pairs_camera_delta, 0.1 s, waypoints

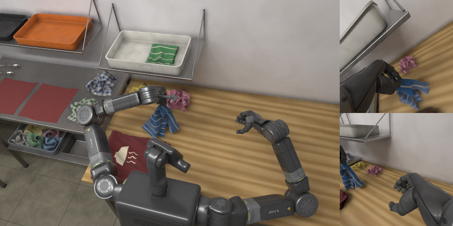R 301 57 1262, -47 42 78, 17 -82 55, 40, tips 15 19 124, 21 74 125, 4 74 125, -12 74 122, -28 76 110. L -34 -46 1389, 10 57 82, -17 82 -55, 0, tips 17 -44 122, 22 -57 126, 4 -55 124, -13 -51 122, -28 -53 109. Base. Camera 1293, -10 -62 -78

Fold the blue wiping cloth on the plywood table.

R: position x=+0 y=+0 z=+0 rotation rx=-0.2 ry=+0.0 rz=-0.1 thumb thumb_x=+0 thumb_y=+0 thumb_z=+0 index index_x=+0 index_y=+0 index_z=+0 middle middle_x=+0 middle_y=-1 middle_z=+0 ring ring_x=+0 ring_y=-1 ring_z=+0 little little_x=+0 little_y=+0 little_z=+0 | L: position x=+44 y=-15 z=-43 rotation rx=+0.6 ry=-2.5 rz=+2.1 thumb thumb_x=+0 thumb_y=-13 thumb_z=-6 index index_x=-2 index_y=+12 index_z=-5 middle middle_x=+0 middle_y=+4 middle_z=-2 ring ring_x=+0 ring_y=-2 ring_z=+0 little little_x=+0 little_y=+0 little_z=+0 | base forward=+0 left=+0 turn_left=+0.0
